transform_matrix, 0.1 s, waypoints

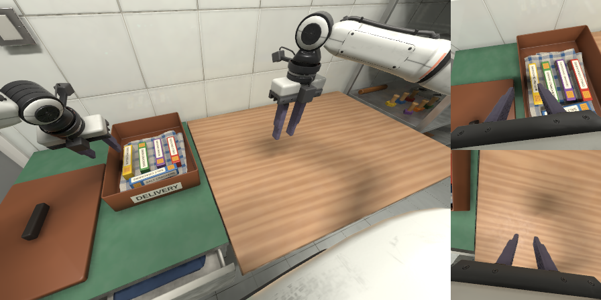R 439 -370 181, 0 0 -100, -5 -100 0, 41. L 658 154 125, 47 -3 -88, -5 -100 0, 64. Base. Head -25 44. Camera 145 -35 502, 65 -30 -70, -42 -91 0
right matrix: 0.999 -0.053 -0.002 0.439 -0.053 -0.999 0.002 -0.370 -0.002 -0.001 -1.000 0.181; gripper: 0.041
left matrix: 0.883 -0.054 0.466 0.658 -0.047 -0.999 -0.026 0.154 0.467 0.001 -0.884 0.125; gripper: 0.064
base: 0.000 0.000 0.000
head: -0.436 0.768

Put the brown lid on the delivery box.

right matrix: 0.999 -0.054 0.005 0.439 -0.054 -0.999 0.002 -0.370 0.005 -0.003 -1.000 0.181
left matrix: 0.883 -0.051 0.467 0.621 -0.044 -0.999 -0.027 0.193 0.468 0.003 -0.884 0.125; gripper: 0.068
head: -0.431 0.768
